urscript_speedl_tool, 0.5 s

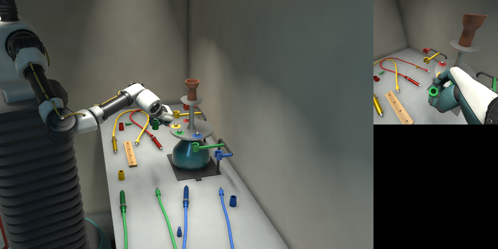R -121 685 1408, -33 84 43, 80 0 60, 17, tips 15 27 124, 23 59 126, 6 60 125, -10 42 56, -22 42 51. Base. Camera 922, 0 44 90, 100 -1 0

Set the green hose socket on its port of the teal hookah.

speedl(in_tool([-0.087, 0.147, -0.064, -0.03, 0.00, 0.04]), a=5)
rq_move(249)
set_thumb([0.000, 0.000, 0.000])
set_index([0.000, 0.000, 0.000])
set_middle([0.000, 0.000, 0.000])
set_ring([0.000, 0.000, 0.000])
set_little([0.000, 0.000, 0.000])
set_base([0.000, 0.000, 0.000])
